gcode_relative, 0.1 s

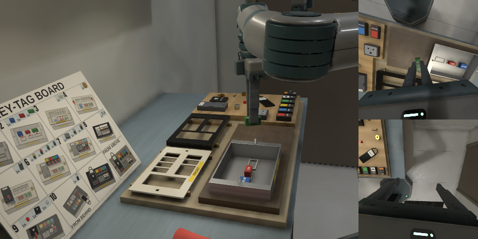R 476 -331 215, 0 0 -100, 0 -100 0, 128. L 478 297 113, 0 0 -100, -50 87 0, 15. Base. Camera 210 1177 469, 46 -81 -36, -88 -46 -7

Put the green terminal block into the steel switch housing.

T2 G91 G1 X-4.7 Y16.2 Z-1.3 A0.1 B0.0 C9.6 S0.0
